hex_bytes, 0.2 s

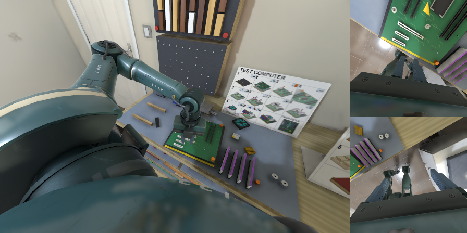R 388 236 -25, 0 100 0, 69 0 -72, 110. L 51 418 282, 0 100 0, 99 0 -17, 23. Base. Head 46 44. Camera 544, 0 70 71, 100 0 0

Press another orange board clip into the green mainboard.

800800800800800800000800800800800800800CB87FF8027FC800800
